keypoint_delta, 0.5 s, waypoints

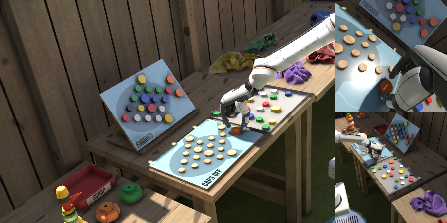R 137 897 1460, 0 100 1, -80 0 61, 26, tips 21 34 176, 22 99 177, 9 64 89, -14 60 80, -31 59 72. Base. Camera 1764, -8 47 88, 99 16 0

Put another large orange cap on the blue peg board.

R499485600499499491502499507t501498501i500501501m500498515r500498511l500498510 B500500500
